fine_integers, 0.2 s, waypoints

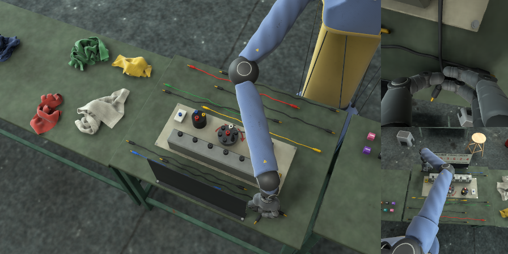R 945 -302 863, 9 0 -100, 5 100 0, 0, tips 0 -13 159, 15 7 160, -15 5 160. Base. Camera 1452 -347 2623, -43 -20 -88, -25 96 -9
94514,-30227,86314,715,30556,27,0,0,-1254,15877,1517,662,15977,-1517,475,15961,0,0,0

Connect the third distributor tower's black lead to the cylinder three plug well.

94701,-29309,86225,-85,30575,77,0,0,-362,15273,1517,-41,15609,-1517,-184,15577,0,1,2
